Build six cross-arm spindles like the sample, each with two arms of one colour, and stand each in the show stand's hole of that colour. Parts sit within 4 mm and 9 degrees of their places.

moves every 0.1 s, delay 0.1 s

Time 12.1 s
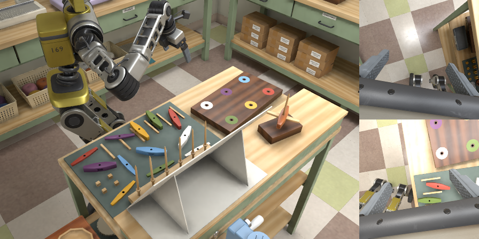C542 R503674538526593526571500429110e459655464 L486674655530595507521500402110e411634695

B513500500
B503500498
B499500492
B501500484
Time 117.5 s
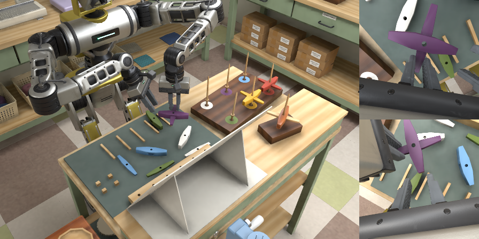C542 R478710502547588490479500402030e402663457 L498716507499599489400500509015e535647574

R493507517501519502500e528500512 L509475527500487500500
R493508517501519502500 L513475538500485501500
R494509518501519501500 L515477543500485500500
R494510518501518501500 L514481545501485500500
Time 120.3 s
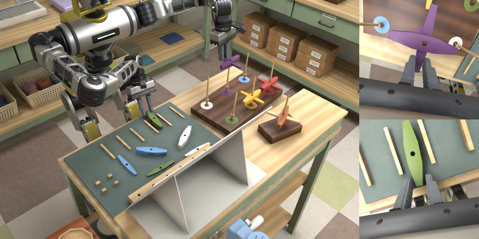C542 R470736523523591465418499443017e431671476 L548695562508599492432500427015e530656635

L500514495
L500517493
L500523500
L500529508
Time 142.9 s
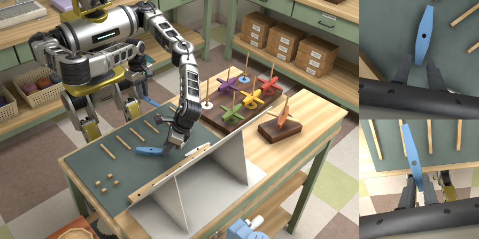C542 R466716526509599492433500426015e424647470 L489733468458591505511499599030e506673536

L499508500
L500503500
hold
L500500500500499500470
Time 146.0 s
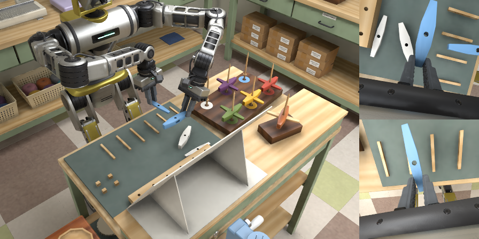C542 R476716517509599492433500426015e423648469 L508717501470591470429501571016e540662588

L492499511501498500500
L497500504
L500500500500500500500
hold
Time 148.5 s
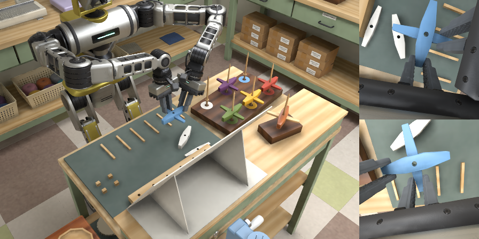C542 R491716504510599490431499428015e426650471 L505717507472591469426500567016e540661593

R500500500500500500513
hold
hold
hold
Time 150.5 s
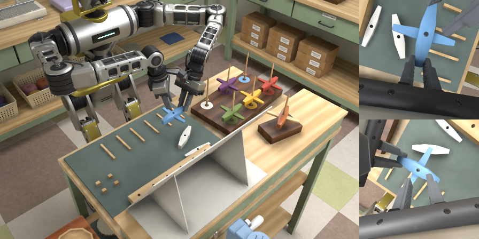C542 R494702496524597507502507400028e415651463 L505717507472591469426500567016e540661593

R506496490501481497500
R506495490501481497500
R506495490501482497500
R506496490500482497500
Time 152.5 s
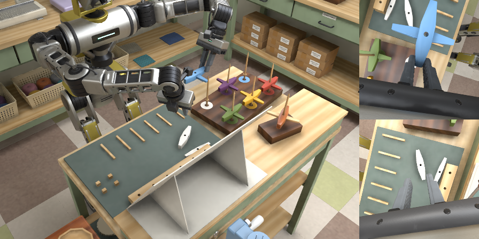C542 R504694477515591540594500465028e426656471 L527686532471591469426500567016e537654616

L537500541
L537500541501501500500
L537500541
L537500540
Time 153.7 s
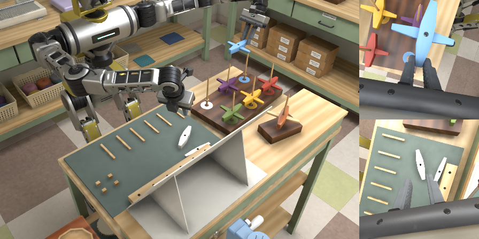C542 R504694477515591540594500465028e426656471 L574687584470590469427499568016e530659635

L512513513
L506507505
hold
L500500499
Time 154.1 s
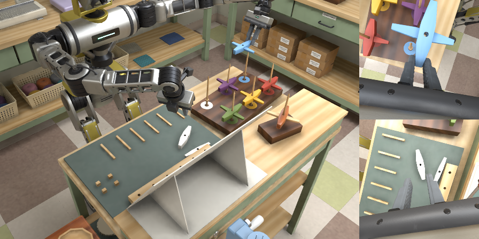C542 R504694477515591540594500465028e426656471 L579691589470590470427498568016e531659634

hold
hold
R500512500 L508500499499500500500
R500526500 L516501498
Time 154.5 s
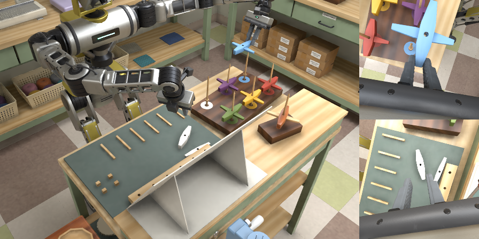C542 R504694477515591540594500465028e427656471 L579691589470591470427499568016e531659634

R500539500 L517503498
R500545500 L512505499
R499548500 L506507500
R500546500 L502510500
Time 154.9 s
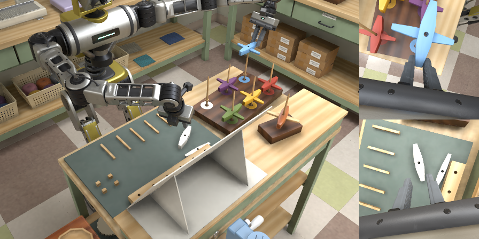C542 R504711477514591540594500465028e426664470 L585693589470590469427499568016e534658627

R500538500 L500512500
R500528500 L499512500
R500515500 L495514500
L493517500
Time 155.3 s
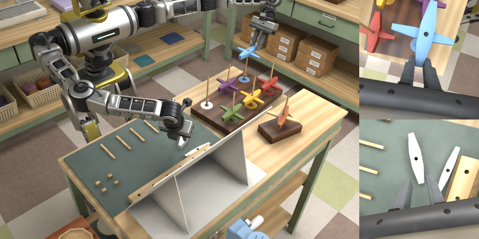C542 R504726477514591540594500465028e426672471 L585698589470590469427499568016e534659628

L500523500
L508529500
L508532499
L503532500
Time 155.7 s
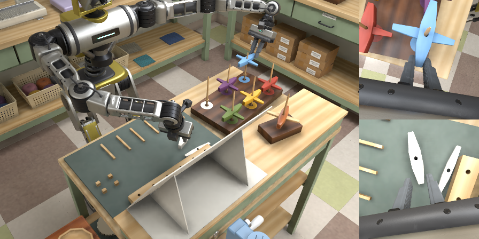C542 R504727477515591540594500465028e426673471 L585709589470590469427499568016e533661629

L499529500
L499525500
L499518500
L500511500
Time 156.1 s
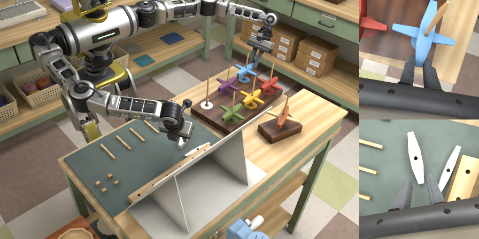C542 R504726477515591540594500465028e426673471 L585721589470590469427499568016e534664628

L500505500
hold
hold
hold
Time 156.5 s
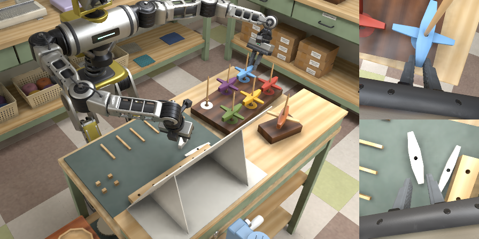C542 R504726477515591540594500465028e426673471 L585723588470590469427499568016e534665628

hold
L500500500500500500513
hold
hold
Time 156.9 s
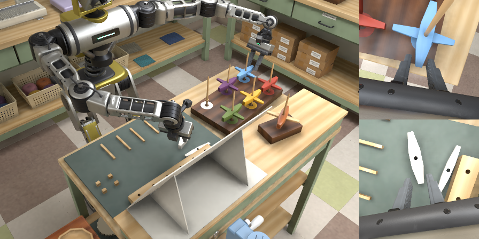C542 R504726477515591540594500465028e426673471 L585723588470590469427499568029e534665628

hold
R500504500 L500492500
R500510500 L500478500
R500515500 L500464498
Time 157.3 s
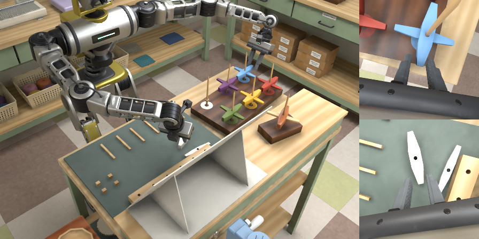C542 R504728477515591540594500465028e426673471 L585720589470590469427499568029e534665628

R499516500 L501454495
R499515500 L503451487501501499500
R500514500 L506455476502501498500
R500511500500500500472 L508465464502501498500
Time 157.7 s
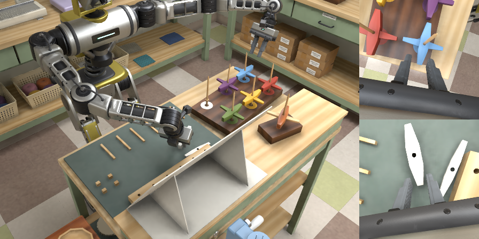C542 R504734477515591540594500465028e426676472 L586701585471591470427499568029e534661626

R500506500 L509479455503502498500e512486457
L506489449503503497500
L501494447503503496500
L493496448504502496500
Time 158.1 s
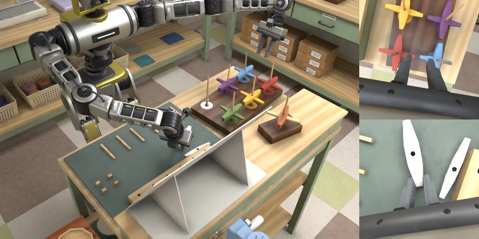C542 R504736477515591540594500465016e426677473 L589693565474593474429499571029e539656610

L485496449504502496500
L479495451503502496500
L475495454503502496500
L472496455503502496500
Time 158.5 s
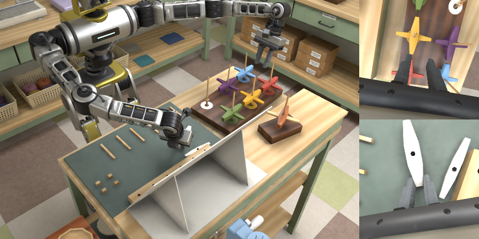C542 R504736477515591540594500465016e426677473 L582691544479596481431499573029e540654599

L469496456502502496500
L468496457502502496500
L468495458503502497500
L468495458503503497500
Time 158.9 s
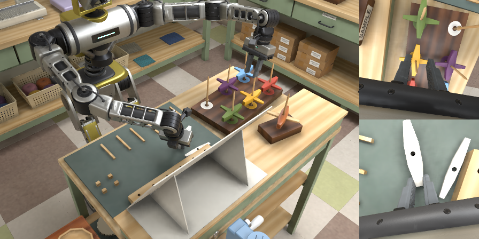C542 R504736477515591540594500465016e426677473 L569689525484598486433500575029e540654592

L468497458503503496500e494491469
L468501458503502496500
L468506458503502496500
L471516461503503496500
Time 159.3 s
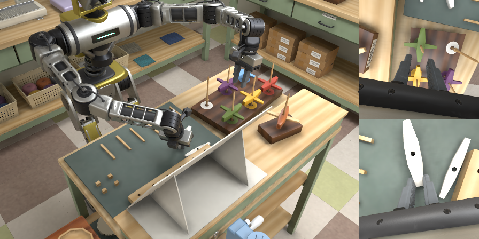C542 R504736477515591540594500465016e426678473 L555688507489599491436500577029e537651579

L475528466504503495500
L480539474504503495500
L486546482503503495500
L493545489502502496500
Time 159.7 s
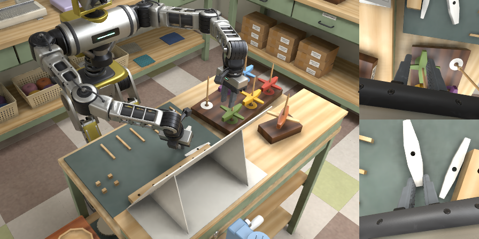C542 R504736477515591540594500465016e426677473 L545702493496600497440500580029e533654566

L497537495502502497500
L500524499
L500510500500501499500
hold
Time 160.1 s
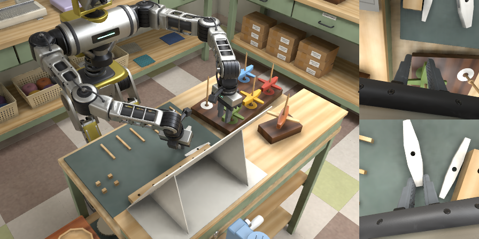C542 R504736477515591540594500465016e426677473 L544715491500600500442500581029e531660562

L500500500
hold
R500493500
R500481500
R497472499500504500500
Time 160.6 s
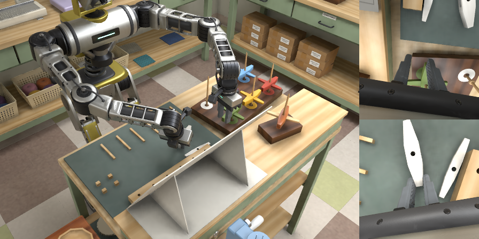C542 R504734477514591540594500465016e426677472 L544715491500600500442500581029e531661562

R490472499500510500500
R485478498500515499500 L495502495500500500496
R482486498500518500500 L485506488
R482491497501518500500 L476512481
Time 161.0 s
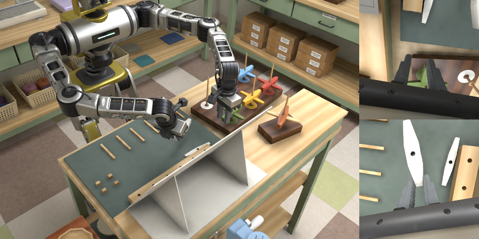C542 R499724476521591536587499450016e418673465 L543716490500600500442500581025e531661562

R482493497501518500500 L470518476
R481494497500518500500 L473523478
R481495498500518500500 L483525487
R482495498501518500500 L493519495
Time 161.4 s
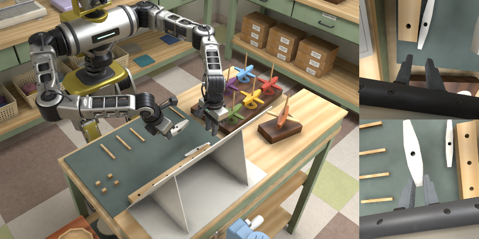C542 R491721475530591529570499428016e404671458 L531724481500600500442500581025e526664553

R482495497501518500500 L498509498
R481495497500518500500
R481495497500518500500 L500500500
R481495497500518500500
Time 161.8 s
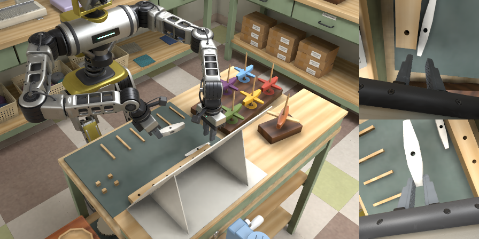C542 R483719474537591520548499412016e392670455 L530728480500600500442500581025e524667552

R482495496500518500500
R484496497500515501500
R487497498501512501500
R491498498501508500500
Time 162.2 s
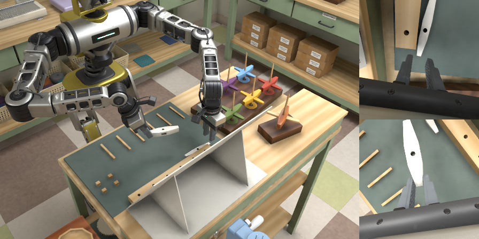C542 R476717473541591511526500403016e383668454 L530728480500600500442500581025e524667552

R496499499500504500500
hold
hold
hold
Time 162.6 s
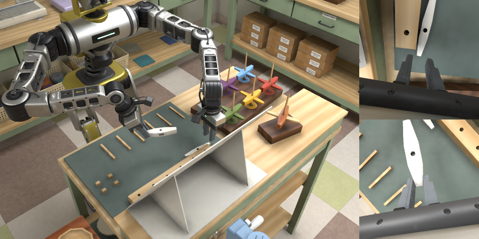C542 R474716472541591508520500402016e381667454 L530728480500600500442500581025e524667552

L500507500
L500514500501499499500
L500517501
L500516500
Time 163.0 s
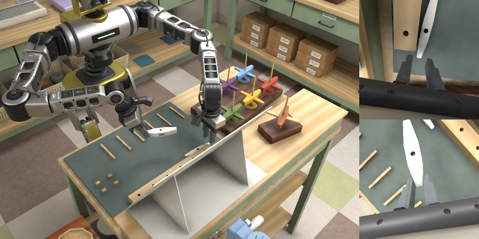C542 R474716472541591508520500402016e381667454 L531732480501600501441500581025e524668552

L500515500
L500514500
L500509500
hold
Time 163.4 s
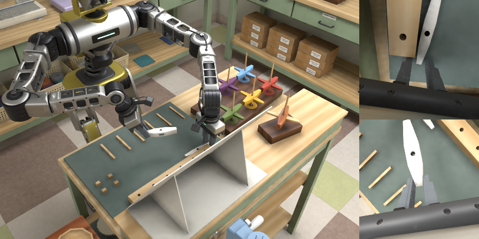C542 R474716472541591508520500402016e381667454 L531738481501600501441500581025e523671551

hold
L500500500500500500475
hold
hold
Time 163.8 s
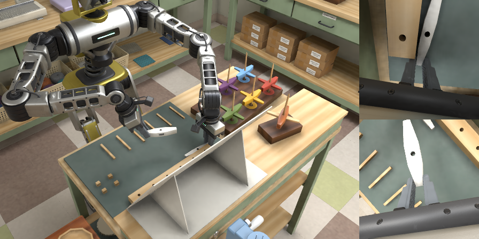C542 R474716472541591509520500402016e381667454 L531738480501600501441500581012e523672551

hold
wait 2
L500485500
L499472503500499500500
L494468516500493500500
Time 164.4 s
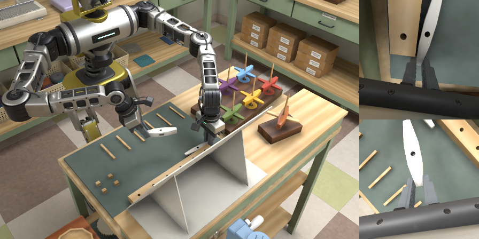C542 R474716472541591509520500402016e381667454 L531734480501600500441500581012e523671551

L489475530500486501500
L487483538500482501500
L485489540500481501500
L484493540500481500500
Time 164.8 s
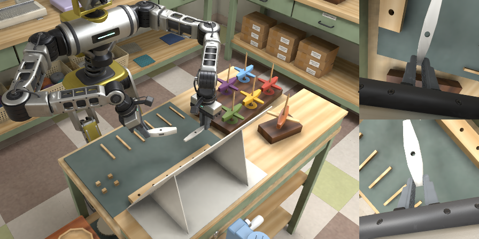C542 R474716472541591509520500402016e381667454 L526725493501600500426500567012e531665563

L483494539501481501500e513494532
Re501497500 L481495538501480501500
L479495536500480501500
L477495534500481500500
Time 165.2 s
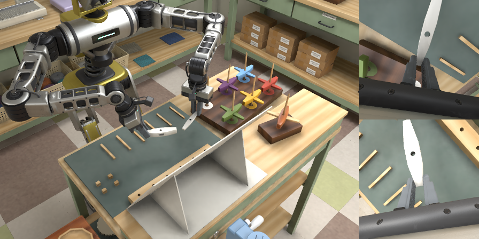C542 R474716472541591509520500402016e381667454 L518722509500600500410500543012e537663577

R501501501 L475496533501481500500
R506500507 L472495531501481501500
R513500516 L470495529500481501500
R519500525 L469495527500481500500
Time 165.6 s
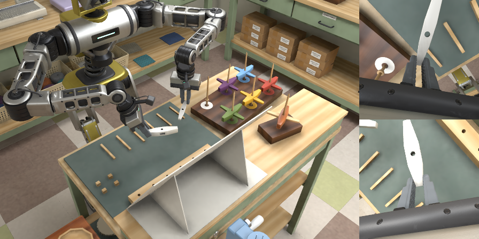C542 R476716474541591509520500402016e382667454 L507719523500600500401500517012e539662587

R522500531 L468495525500481500500
R520499534 L469495521500481501500
R515499534 L472495515500482501500
R508500529 L481497501501487500500
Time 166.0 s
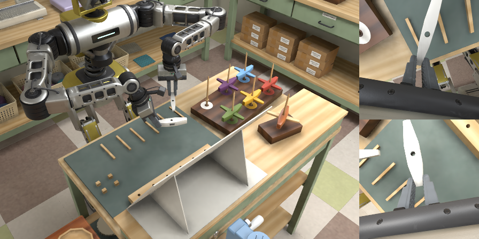C542 R484716488541591508520500402016e394667455 L494717533500600499401500489012e540662589

R501500522 L492498489501493500500
R499500512e503496500 L498499489
R499500504 Le500497497
L500500499499500500500
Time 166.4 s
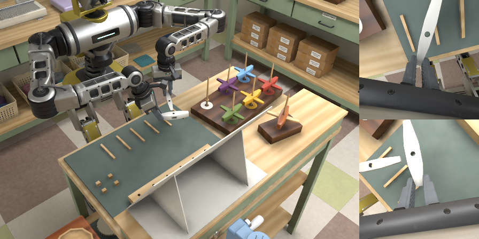C542 R485716495541591508520500402016e399667456 L490717530500600501402500480011e539662583

hold
hold
hold
L502501499501500501500
L503502497501500502500
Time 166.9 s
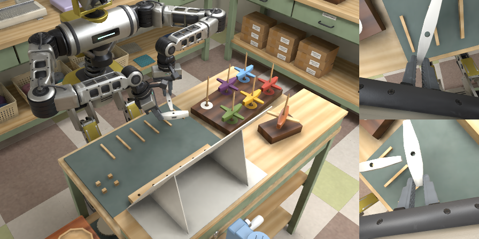C542 R485716495541591509520500402016e399666456 L490716530500600500402500479011e539661583

L503502495
L502501493
L501500491
L501500489
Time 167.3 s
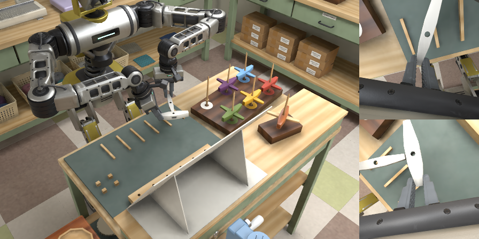C542 R485716495541591508520500402016e399666456 L491717528498600501402498479011e539662583

L503500484
L504500480
L504499477
L504499476
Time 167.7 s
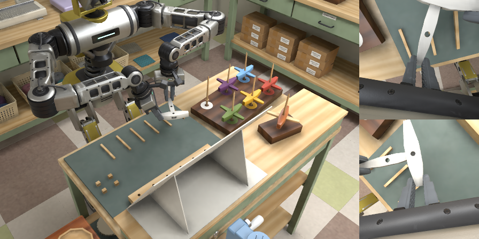C542 R485716495541591508520500402016e399666456 L492717522498600501402498480011e538662578

L505500476
L504500479
L502500487
hold
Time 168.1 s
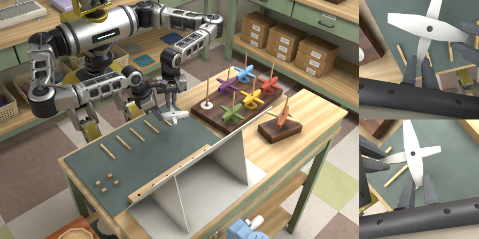C542 R485716495541591508520500402016e399666456 L494717512498600501402498479011e535662571

hold
hold
R500500500500500500513
hold
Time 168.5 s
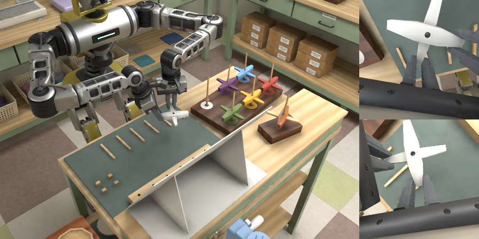C542 R485716495541591509520500402016e399666456 L494717511498600501402498479011e535662570

hold
hold
R495495499
R487485498
R477476493500502500500
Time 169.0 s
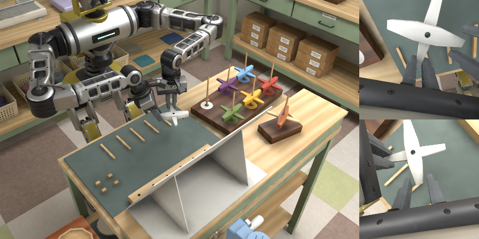C542 R484715495541591508520500402029e399666456 L494717511498600501402498479011e535662570

R467474486500505500500
R461474480500508501500 L504496503500497500500
R458475478500511501500 L510489508500493500500
R458476477500512501500 L518480513500490500500
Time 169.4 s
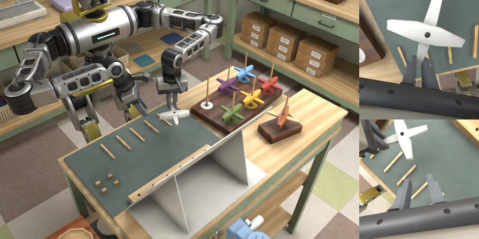C542 R469704488542591505512500401029e385661454 L496716512498600501403498476011e535662571

R458477476501512502500 L524474517500486500500
R458478475501512502500 L527472520501484500500
R458478475500512502500 L527470521501484500500
R457478475500513501500 L527471522500484499500
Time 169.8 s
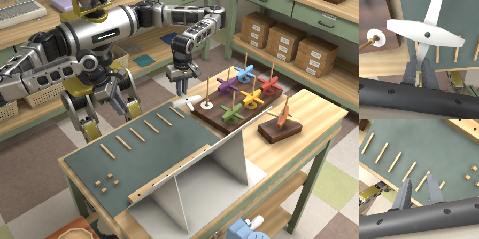C542 R451694478541591498494500400029e365657455 L506705519498600501410498457012e538658582

R457478475500513501500 L528472522500483499500
R458478475500512502500 L527474521501483500500e501488527
R458478475500512502500e463496519 L527477520501484500500
R458478475501513502500e465496520 L523485517500487500500
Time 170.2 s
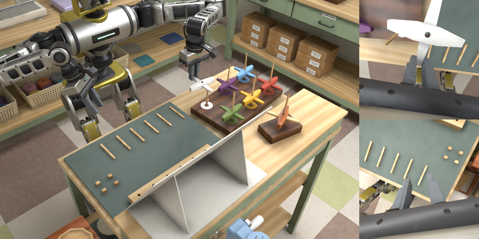C542 R433684468538592490476500403029e346655461 L517693528498600500423499436012e540653594

R458479476501513502500e471500519 L516495512500490499500
R463482478500511501500 L509502507501494499500
R470485482500508501500
R481490489500505501500 L501501501500500500500
